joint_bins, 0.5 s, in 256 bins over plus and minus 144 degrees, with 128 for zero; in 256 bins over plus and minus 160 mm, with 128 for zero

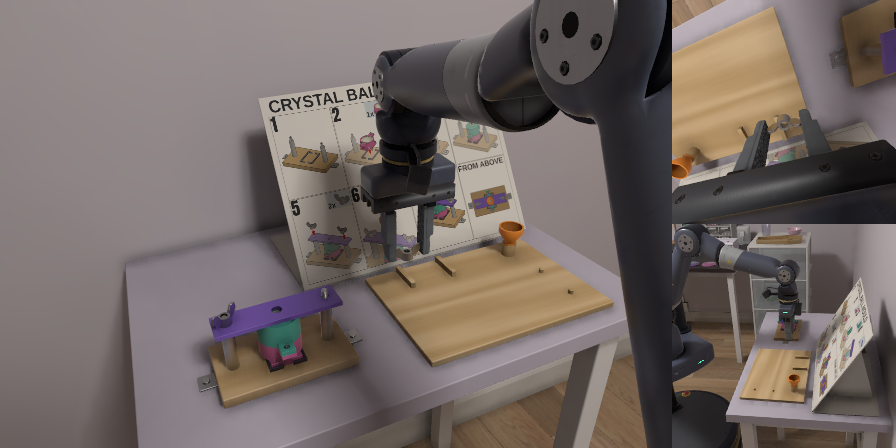R joints -28 40 62 -1 78 -3, 536 248 98, 2 -1 -100, -52 86 -2, 38. Torso joints 321. Camera -54 190 450, 85 22 -47, 23 -97 -5

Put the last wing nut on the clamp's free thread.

117 123 132 128 129 97 60 128
